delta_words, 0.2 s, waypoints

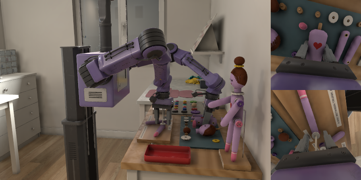R 128 390 1201, 1 100 1, -90 0 44, 51. L 351 409 1249, -20 98 4, 19 0 98, 51. Base. Camera 438, 0 19 98, 100 2 0

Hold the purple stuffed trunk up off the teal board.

R up 5 near 1 L up 8 close 10 B500500500
